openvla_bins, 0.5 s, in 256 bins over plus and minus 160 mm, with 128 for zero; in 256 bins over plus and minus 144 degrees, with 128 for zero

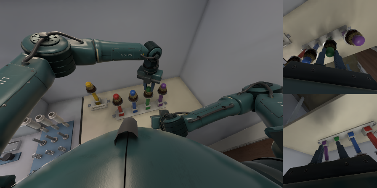R 91 120 524, -5 8 100, -100 7 -6, 41. L 40 -31 558, 0 63 78, 93 29 -23, 27. Base. Head -6 51. Camera 618, 0 -63 -78

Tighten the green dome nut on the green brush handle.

128 128 128 128 128 128 96 128 128 128 128 164 172 42 128 128 128 128 128
